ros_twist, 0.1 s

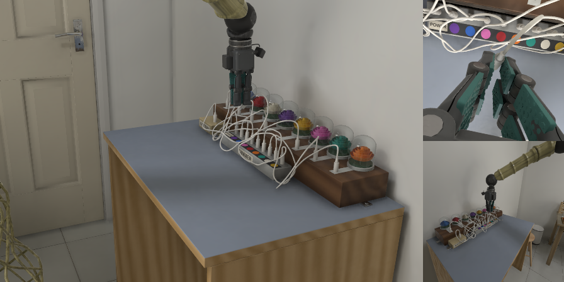R 862 -60 192, 4 1 -100, 9 -100 -1, 11. Base. Camera 457 -1414 591, 22 91 -35, 97 -23 1

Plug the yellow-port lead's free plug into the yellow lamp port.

twist: {linear: {x: 0.101, y: -0.120, z: -0.068}, angular: {x: 0.11, y: -0.59, z: 0.31}}
gripper: {position: 0.000}
cmd_vel: {linear: {x: 0.000, y: 0.000}, angular: {z: 0.00}}
